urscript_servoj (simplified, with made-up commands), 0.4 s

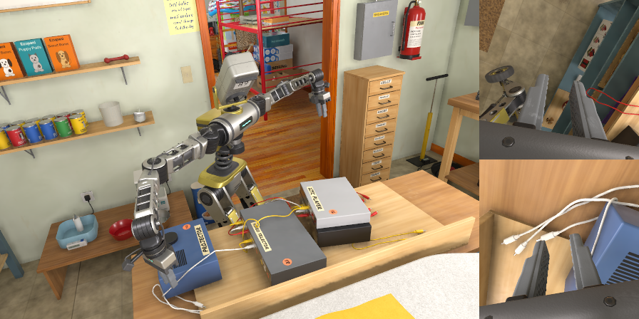R joints 67 97 -75 49 -75 82 50, 241 -740 138, 15 4 -99, -98 16 -14, 24. L joints 85 87 -59 119 -85 107 -86, 345 397 273, 17 5 -98, 88 -46 13, 24. Torso joints 398. Base. Camera 840 -1186 897, -49 74 -47, 86 51 -10
right: servoj([1.1673, 1.6957, -1.3144, 0.8469, -1.3013, 1.4279, 0.8666])
right: rq_move(199)
left: servoj([1.4898, 1.5217, -1.0215, 2.0706, -1.4760, 1.8654, -1.4993])
left: rq_move(198)
set_torso([0.398])
set_base([0.000, 0.000, 0.0000])

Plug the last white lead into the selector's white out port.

right: servoj([1.1377, 1.5242, -1.2673, 0.7310, -1.2949, 1.4284, 1.4925])
set_base([0.000, 0.000, 0.0002])
